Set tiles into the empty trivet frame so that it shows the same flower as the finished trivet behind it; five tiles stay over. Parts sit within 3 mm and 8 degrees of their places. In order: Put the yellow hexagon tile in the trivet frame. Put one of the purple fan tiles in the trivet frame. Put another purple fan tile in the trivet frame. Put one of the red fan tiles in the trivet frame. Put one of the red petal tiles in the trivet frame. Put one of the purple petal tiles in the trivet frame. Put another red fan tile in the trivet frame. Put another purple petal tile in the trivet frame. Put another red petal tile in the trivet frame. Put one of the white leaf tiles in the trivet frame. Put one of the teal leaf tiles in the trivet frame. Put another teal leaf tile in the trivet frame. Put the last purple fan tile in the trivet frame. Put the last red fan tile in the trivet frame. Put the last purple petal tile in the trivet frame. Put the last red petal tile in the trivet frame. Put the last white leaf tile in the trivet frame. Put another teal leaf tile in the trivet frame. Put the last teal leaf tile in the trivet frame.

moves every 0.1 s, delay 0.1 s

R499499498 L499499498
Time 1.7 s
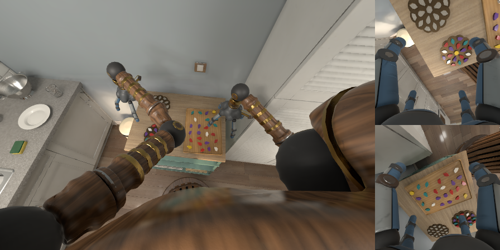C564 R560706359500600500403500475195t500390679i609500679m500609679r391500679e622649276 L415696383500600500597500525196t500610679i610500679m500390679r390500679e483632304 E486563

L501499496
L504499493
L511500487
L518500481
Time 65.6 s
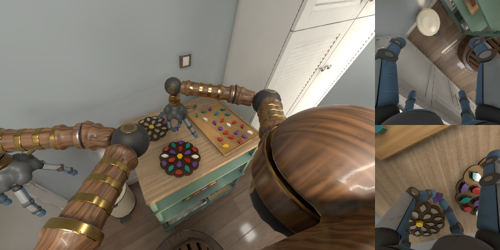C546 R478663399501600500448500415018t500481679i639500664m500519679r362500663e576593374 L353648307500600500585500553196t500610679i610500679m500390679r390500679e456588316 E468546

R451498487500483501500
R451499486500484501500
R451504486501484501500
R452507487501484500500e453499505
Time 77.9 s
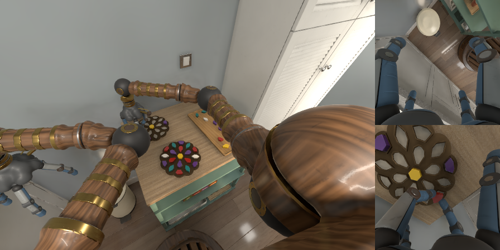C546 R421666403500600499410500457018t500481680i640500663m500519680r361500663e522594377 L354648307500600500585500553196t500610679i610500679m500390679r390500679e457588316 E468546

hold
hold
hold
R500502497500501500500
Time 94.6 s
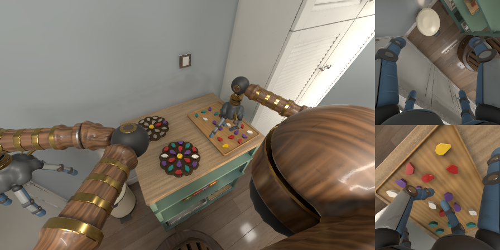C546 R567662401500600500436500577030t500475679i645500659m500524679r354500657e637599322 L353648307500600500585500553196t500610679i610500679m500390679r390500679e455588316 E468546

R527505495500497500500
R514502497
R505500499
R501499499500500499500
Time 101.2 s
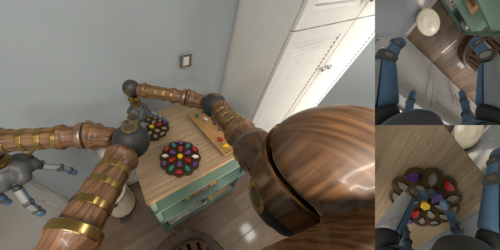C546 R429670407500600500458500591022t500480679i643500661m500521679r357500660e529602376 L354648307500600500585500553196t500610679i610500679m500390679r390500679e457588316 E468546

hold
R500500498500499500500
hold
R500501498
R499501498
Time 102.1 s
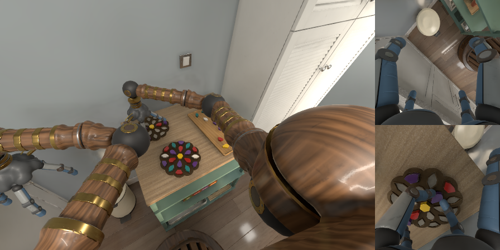C546 R429671407500600500457500590022t500480679i643500661m500521679r357500660e529602376 L354648307500600500585500553196t500610679i610500679m500390679r390500679e457588316 E468546

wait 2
Rt500501500m500498499
Rt500501500m500499500
Rt500499500m500501500
Rt500498500m500502500
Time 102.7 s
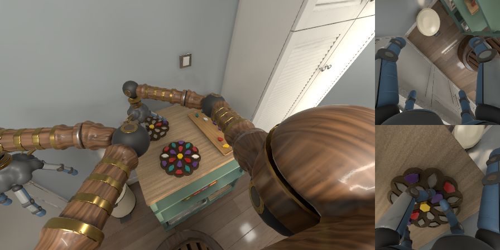C546 R429671407500600500457500590023t500479679i643500661m500522680r357500660e529602376 L354648307500600500585500553196t500610679i610500679m500390679r390500679e457588316 E468546

Rt500497500m500503500
Rm500502500
Ri502500499r499500499
Ri502500498r498500498
hold
Ri502500498
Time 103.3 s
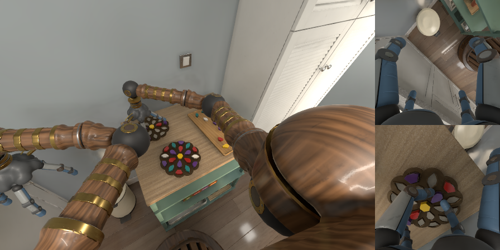C546 R429671407500600500457500590028t500477679i643500661m500524679r358500661e529602376 L354648307500600500585500553196t500610679i610500679m500390679r390500679e457588316 E468546

R500495498i504500497m500500499r496500496
R500487498
R503482498r495500496e501490503
R509482498500499500500
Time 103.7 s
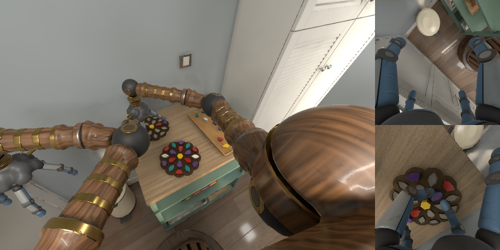C546 R430666407500600500457500590028t500476679i645500658m500524679r357500660e530600377 L354648307500600500585500553196t500610679i610500679m500390679r390500679e457588316 E468546

R519486496500497500500
R529490494500495500500r499500499
R540494493500494500500
R548497492499493500500e544505499
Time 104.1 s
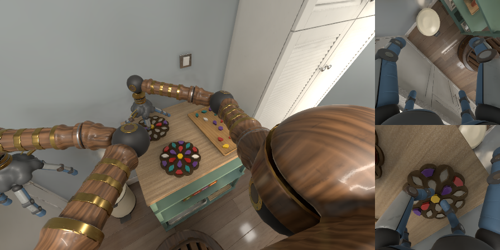C546 R442662405499600501451499587028t500476679i646500657m500524679r354500657e543600377 L354648307500600500585500553196t500610679i610500679m500390679r390500679e457588316 E468546

R553499491499493499500e547503497
R554500490499492499500e548504494
R553500490499492499500e548505491
R552500490499493499500e548506488
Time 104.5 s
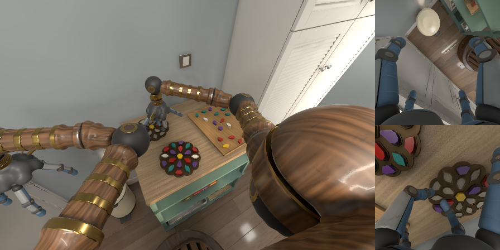C546 R465662401499600500441499581028t500476679i646500657m500524679r354500657e566602375 L354648307500600500585500553196t500610679i610500679m500390679r390500679e457588316 E468546

R553499491499492499500e547504486
R554499491500492499500e547502484
R554499491500492499500e546500482
R553500490499492499500e544500480
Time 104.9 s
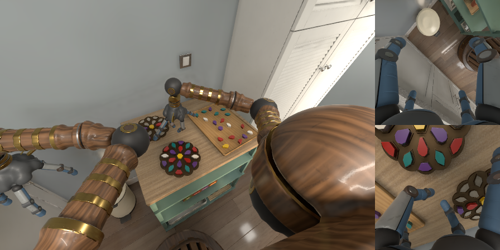C546 R488662398499600501432499573028t500476679i646500657m500524679r354500657e588603367 L353648307500600500585500553196t500610679i610500679m500390679r390500679e456588316 E468546

R553499491499493499500e545499477
R553499491499493499500e543498475
R553499491499492499500e542497473
R553499491500492499500e541496471
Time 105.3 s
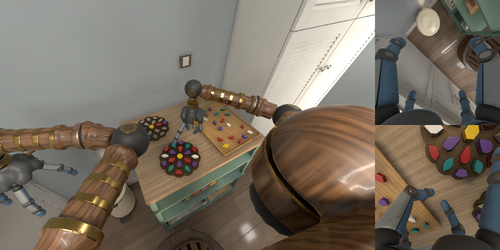C546 R511662394499600500424500565028t500476679i646500657m500524679r354500657e608603355 L353648307500600500585500553196t500610679i610500679m500390679r390500679e456588316 E468546

R553499491500493499500e540496468
R553499491499493500500e537494467
R553499491499492500500
R553499490500492499500
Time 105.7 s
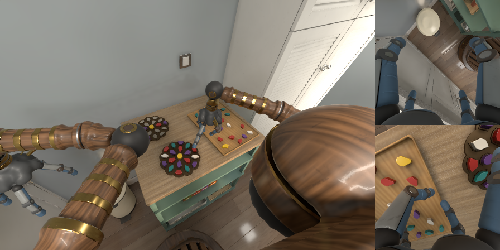C546 R535662390499600500417499555028t500476679i646500657m500524679r354500657e625601339 L353648307500600500585500553196t500610679i610500679m500390679r390500679e456588316 E468546

R553499490500493499500
R552499491500493499500
R552499491500493499500
R553500491500492499500e523489462
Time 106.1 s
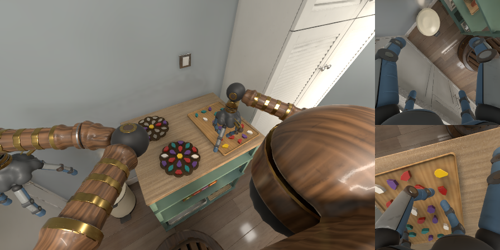C546 R558662387500600500411499545028t500476679i646500657m500524679r354500657e639598320 L353648307500600500585500553196t500610679i610500679m500390679r390500679e455588316 E468546

R544501492499494499500e518490469
R526501494499497500500e509494483
R513501497500498500500e504497492
R510501498500498499500
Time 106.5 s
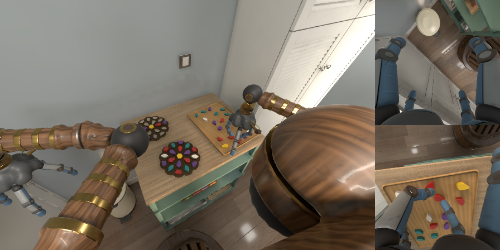C546 R571663385499600500408499539028t500476679i646500657m500524679r354500657e644595310 L353648307500600500585500553196t500610679i610500679m500390679r390500679e455588316 E468546

R511502497500498499500e506478498
R511502497e509451503
R510500497e507454503
R506499497500499500500e503474502
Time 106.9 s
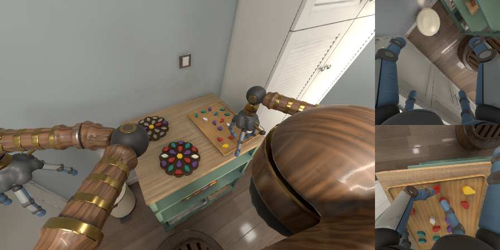C546 R576665384500600499407501537028t500476679i646500657m500524679r354500657e647580309 L353648307500600500585500553196t500610679i610500679m500390679r390500679e455588316 E468546

R502499498e501491501
Re500499501
hold
R500499499
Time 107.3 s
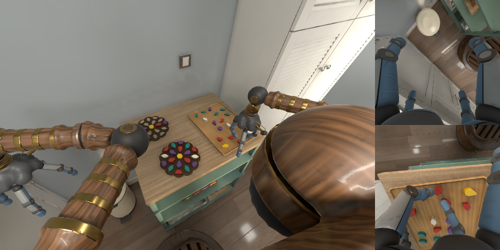C546 R577665384500600499407500536028t500476679i646500657m500524679r354500657e648578309 L353648307500600500585500553196t500610679i610500679m500390679r390500679e455588316 E468546

Rt500501499m500498500
R499504497501495500500t500503499i498500502m500498499r502500502
R498510495501490500500t500501500i500500501m500499501r501500500
R499513495500492500500t500501499i499500501m500499499r501500501
R500512497t500501500i498500502m500499500r502500501
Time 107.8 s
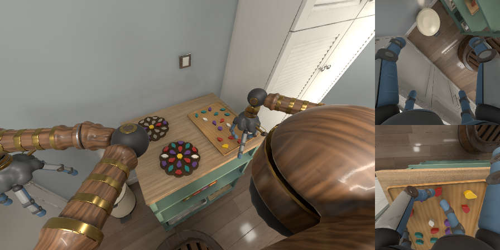C546 R577668383500600500404500527025t500478679i646500658m500523679r356500659e648580309 L353648307500600500585500553196t500610679i610500679m500390679r390500679e455588316 E468546

R499507499t500499500i501500499m500499500r496500496
R499503499t500499501m500500501r496500496
Ri502500498r497500497
Ri502500498r497500497
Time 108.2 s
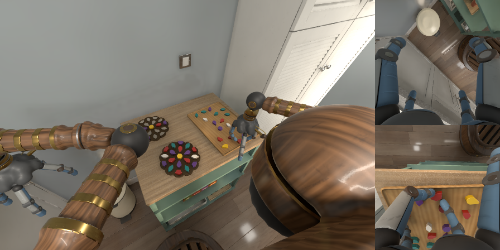C546 R577671383500600500404500526025t500478679i644500659m500522679r358500661e647582309 L353648307500600500585500553196t500610679i610500679m500390679r390500679e455588316 E468546

hold
Ri503500497r497500497
Rt500503500i502500498m500497500r495500495
Rt500506500m500495500
Rm500494500
Rt500506500m500494500
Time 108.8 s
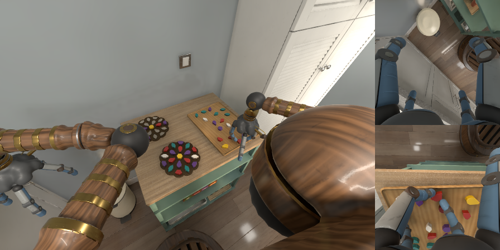C546 R577671383500600500404500526019t500481679i643500661m500520680r360500663e647582309 L353648307500600500585500553196t500610679i610500679m500390679r390500679e455588316 E468546

Rt500502498i502500498m500497498r495500496
R499493499i501500499m500497497r496500497
R499486499i501500499r498500498
R495482499i501500499
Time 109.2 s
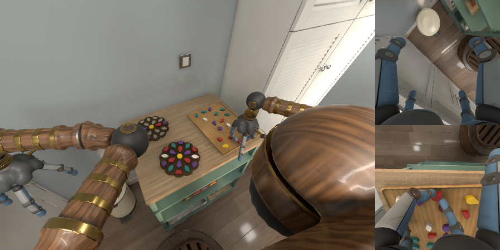C546 R576669383500600500404500526019t500481679i641500662m500519679r357500660e647580309 L353648307500600500585500553196t500610679i610500679m500390679r390500679e455588316 E468546

R489482500e497490511
R478486502r503500502e493494520
R468491503e488500528
R458496505500501500500e483503536
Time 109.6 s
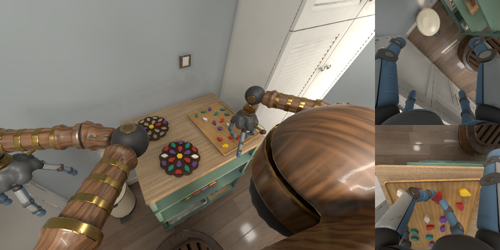C546 R569663384500600500404500527019t500481679i640500663m500519679r359500662e645577316 L353648307500600500585500553196t500610679i610500679m500390679r390500679e455588317 E468546

R452498506500502500500
R450499506
R450499505500501501500
R450499505500501501500
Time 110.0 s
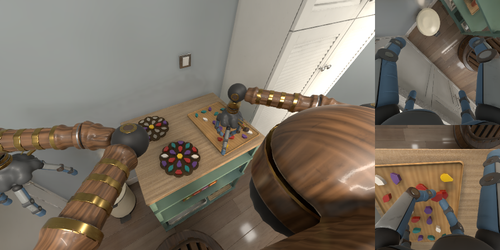C546 R549662387501600499404501528019t500481679i640500663m500519679r361500663e635580334 L353648307500600500585500553196t500610679i610500679m500390679r390500679e456588316 E468546

R449499505500501500500e467507541
R449499506501501500500e465503540
R450499506501501500500
R450499505500501501500
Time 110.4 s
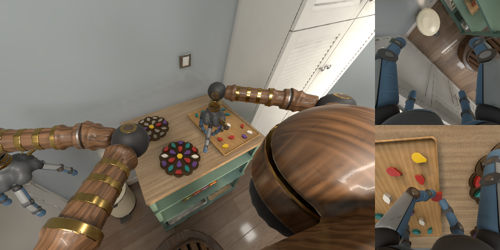C546 R527662390501600500405501530019t500481679i640500663m500519679r361500663e620582351 L353648307500600500585500553196t500610679i610500679m500390679r390500679e456588316 E468546

R450498505500502501500
R450498506
R450499506501501500500e457503529
R450499505501501500500e455501527
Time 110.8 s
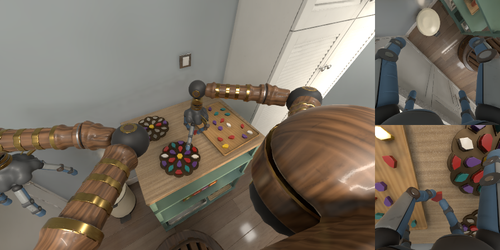C546 R505662393500600499405501533019t500481679i640500663m500519679r361500663e602584364 L353648307500600500585500553196t500610679i610500679m500390679r390500679e456588316 E468546

R449499505501501501500e454503524
R449499505500501501500e454505521
R450499506500501501500e452504519
R451502506501502500500e450503517
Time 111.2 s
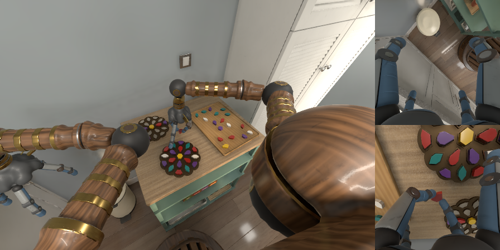C546 R483662396500600499406501534019t500481679i640500663m500519679r361500663e581585374 L353648307500600500585500553196t500610679i610500679m500390679r390500679e456588316 E468546

R451506505e450506514
R457507504501501501500e459508509
R466507503e467506506
R480504502
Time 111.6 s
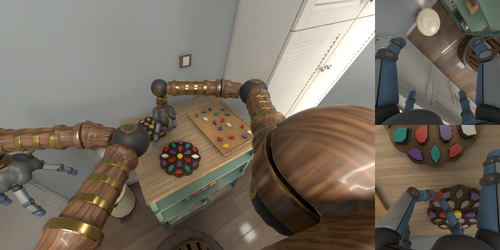C546 R464665399501600499407501536019t500481679i640500663m500519679r361500663e564587379 L354648307500600500585500553196t500610679i610500679m500390679r390500679e457588316 E468546

R491501500
R497499499
hold
hold
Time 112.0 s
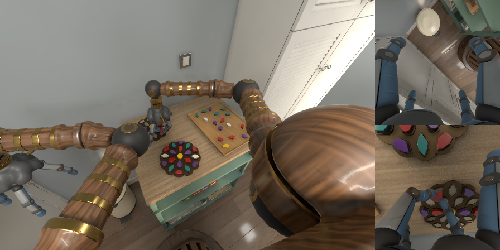C546 R459666400500600499407500536019t500481679i640500663m500519679r361500663e561587379 L354648307500600500585500553196t500610679i610500679m500390679r390500679e457588316 E468546

R500502498500506500500
R500505497500511500500
R500506497500508500500
R500505498
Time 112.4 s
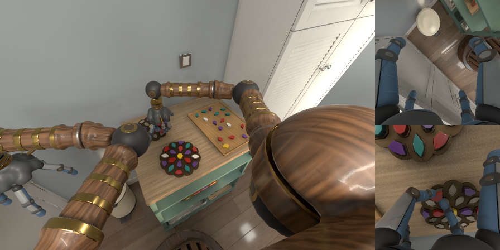C546 R459668399500600499411500545019t500481679i640500663m500519679r361500663e561589379 L354648307500600500585500553196t500610679i610500679m500390679r390500679e457588316 E468546

R500503498
R500501498
R500500499
hold
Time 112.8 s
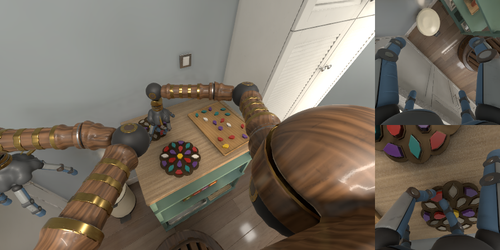C546 R459669399500600499411500546019t500481679i640500663m500519679r361500663e561590379 L354648307500600500585500553196t500610679i610500679m500390679r390500679e457588316 E468546

hold
hold
R500499498501501500500
R500500498501502500500
R500502499500502500500
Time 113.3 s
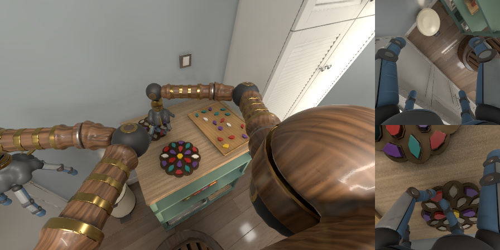C546 R460670399500600500412500547019t500481679i640500663m500519679r361500663e562590378 L354648307500600500585500553196t500610679i610500679m500390679r390500679e457588316 E468546

R500503499
hold
hold
Ri502500498m498497499
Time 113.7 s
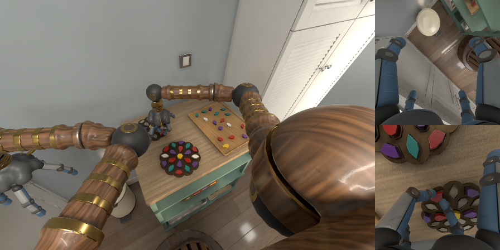C546 R460671399500600500412500548019t500481679i640500663m501519679r361500663e562591378 L354648307500600500585500553196t500610679i610500679m500390679r390500679e457588316 E468546

hold
Rt500501500i502500498m499498499
Ri502500498m500499499
Rt500499500i502500498m501500500
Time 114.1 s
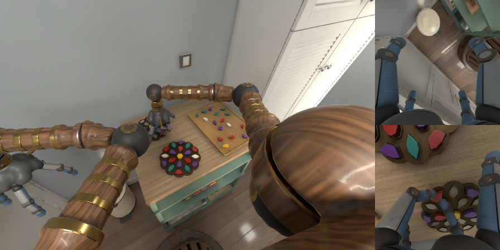C546 R460671399500600500412500548019t500481679i637500665m500520679r361500663e562591378 L354648307500600500585500553196t500610679i610500679m500390679r390500679e457588316 E468546

Rt500499500m501501500
Rt500498500i504500497m500502500
Rt500497500m500503500
Rt500496500i505500496m500504500r499500499
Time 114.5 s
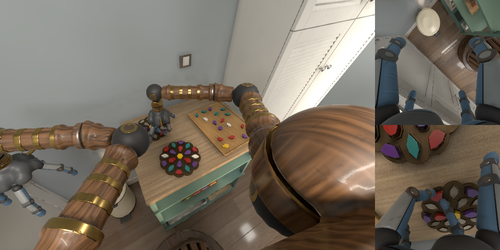C546 R460671399500600500412500548023t500479679i638500665m501522679r361500663e562591378 L354648307500600500585500553196t500610679i610500679m500390679r390500679e457588316 E468546

Ri506500495r496500497
hold
hold
Rr499500499
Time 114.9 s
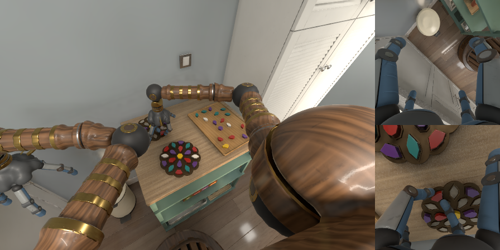C546 R460671399500600500412500548028t500476679i643500660m501524679r357500660e562591378 L354648307500600500585500553196t500610679i610500679m500390679r390500679e457588316 E468546

Ri501500499
R500498499m499501500
R500491499
R500484499r499500499
R504482501500499500500i503500497r498500499e501489502
R510484505i504500496
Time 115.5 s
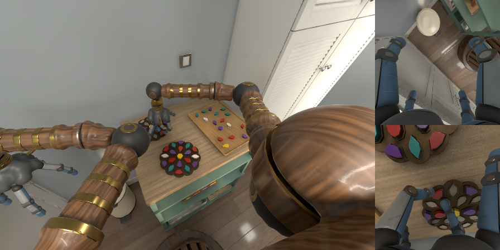C546 R460666399500600500412500548029t500476679i642500661m500524679r356500659e563588379 L354648307500600500585500553196t500610679i610500679m500390679r390500679e457588316 E468546

R520488512500497500500i505500496r499500499
R528492518500496500500
R536496524500496500500r499500499e524496495
R541498528500495500500e526495494
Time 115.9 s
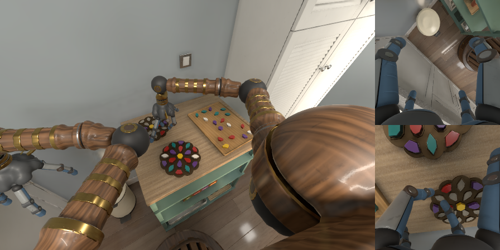C546 R470662406500600500410500543029t500476679i645500658m500524679r355500658e572585377 L354648307500600500585500553196t500610679i610500679m500390679r390500679e457588316 E468546

R543499529500494499500e526495493
R543499528500494499500e525497492
R543498528501495500500e523498492
R543499529501495500500e521499492
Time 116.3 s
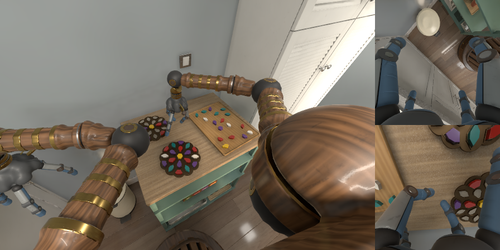C546 R489662419500600499406500535029t500476679i646500657m500524679r354500657e584583373 L353648306500600500585500553196t500610679i610500679m500390679r390500679e456588316 E468546

R543499529500494499500e517498493
R543499529500495499500e514498494
R543499528501495500500e513496495
R542499528501494500500
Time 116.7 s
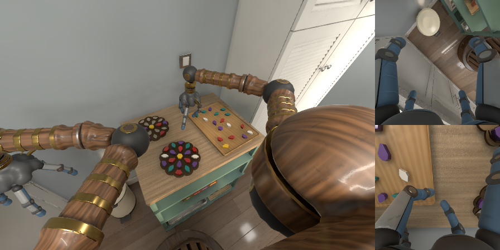C546 R508662432500600499404500527029t500476679i646500657m500524679r354500657e592582370 L353648306500600500585500553196t500610679i610500679m500390679r390500679e456588316 E468546

R543498528501495499500
R543498528501495499500
R543499529501495500500e504499498
R541501528501495500500e501498500
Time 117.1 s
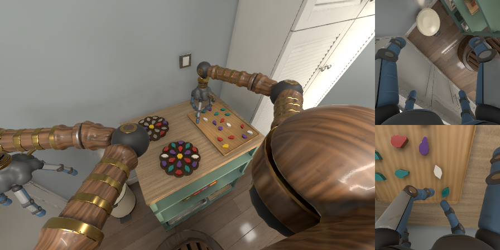C546 R527662445500600499402500519029t500476679i646500657m500524679r354500657e597582368 L353648306500600500585500553196t500610679i610500679m500390679r390500679e456588316 E468546

R536503524501495499500e498500501
R528504518501496499500e496502502
R516502510
R507500503
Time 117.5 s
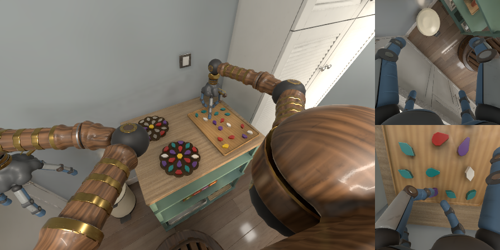C546 R541664455500600499401500512029t500476679i646500657m500524679r354500657e597581367 L353648306500600500585500553196t500610679i610500679m500390679r390500679e456588316 E468546

R502499500
R500499499500500500500
hold
hold
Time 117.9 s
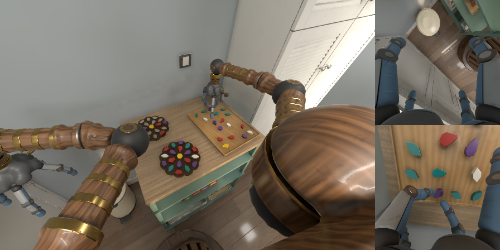C546 R542664456500600499401500512029t500476679i646500657m500524679r354500657e597582368 L353648306500600500585500553196t500610679i610500679m500390679r390500679e456588316 E468546

R498505498
R496510497501501500500
R496512497
R498511498500501500500
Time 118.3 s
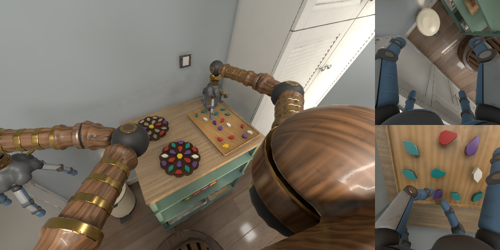C546 R541668456500600500401500513029t500476679i646500657m500524679r354500657e596584367 L353648306500600500585500553196t500610679i610500679m500390679r390500679e456588316 E468546

R500507499
R500503499
hold
hold
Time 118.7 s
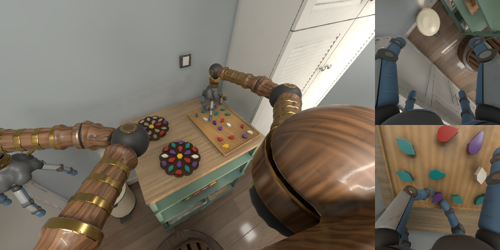C546 R541671456500600499401500514029t500476679i646500657m500524679r354500657e596585367 L353648306500600500585500553196t500610679i610500679m500390679r390500679e456588316 E468546

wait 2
Rt500503500m500497500
Rt500506500m500495500
hold
Rt500506500m500495500
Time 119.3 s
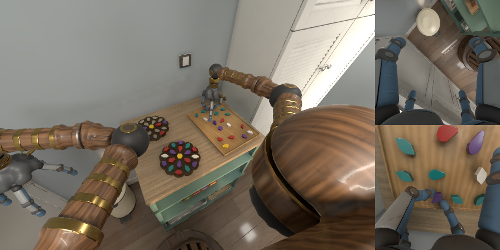C546 R541671456500600500401500513022t500480680i646500657m500522679r354500657e596585367 L353648306500600500585500553196t500610679i610500679m500390679r390500679e456588316 E468546

Rt500502498i498500502m500497498r502500502
Ri497500503r504500503
R499498498t500501498r504500504
R500491498r504500503
